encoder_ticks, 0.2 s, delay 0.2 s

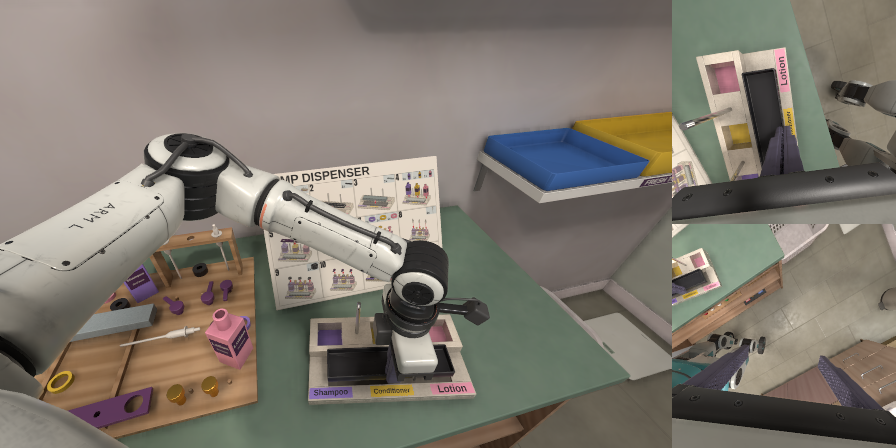R joints 17 116 10 112 -55 104 -155, 297 -412 387, 0 0 -100, 0 -100 0, 128. L joints 89 20 -108 102 85 -73 21, 406 51 59, 0 0 -100, -88 -47 0, 2. Torso joints 395. Base. Head 26 38. Camera 148 38 577, 71 34 -62, 44 -90 0
2238,3373,2164,3318,1423,3234,280,128,3061,2279,824,3206,3017,1219,2282,2,395,0,0,2048,2343,2480

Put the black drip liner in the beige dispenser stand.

2238,3373,2164,3318,1423,3234,280,128,3048,2277,818,3199,3004,1227,2282,0,395,0,0,2048,2343,2480
